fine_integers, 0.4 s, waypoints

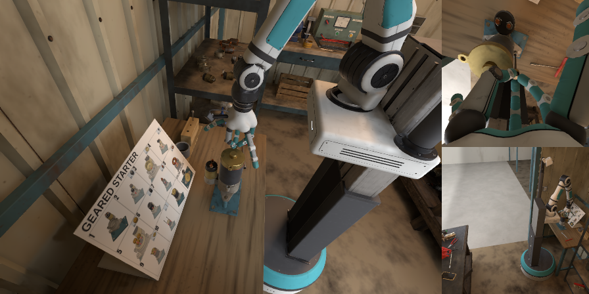R 375 149 1022, 0 0 -100, -50 -87 0, 6, tips 0 -10 146, 112 -37 129, 8 8 144, -7 10 145, -114 -37 127. Camera 325 665 1498, 14 -70 -70, -96 -27 8
37493,14922,102197,30343,-8095,-70,643,0,-973,14585,11212,-3660,12902,811,800,14397,-722,1023,14473,-11418,-3723,12747

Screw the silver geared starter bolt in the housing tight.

37487,14904,102115,28499,-13226,-9,0,0,-263,14196,11203,-3660,12912,215,261,13941,-419,626,14236,-11408,-3723,12758
